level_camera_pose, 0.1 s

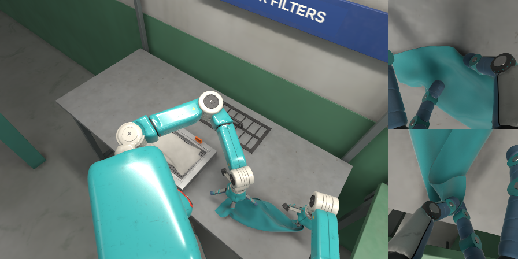R 419 972 271, 1 100 0, 91 0 42, 0, tips 0 0 123, 75 0 122, 0 8 128, -75 0 122. L 169 993 378, -1 100 0, 25 0 97, 36, tips 0 24 123, 93 0 111, 0 -25 123, -93 0 111. Base. Camera 1030, 0 80 60, 100 0 0
R605743318501600500591500542000t500500500i500500500m500500500r500500500 L542748344499600500525500597036t500500500i500500500m500500500r500500500 B500500500

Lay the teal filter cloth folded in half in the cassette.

Rt500512493m500473486 L542749344500600500525500597036t500499500i502500498m500499500r498500498
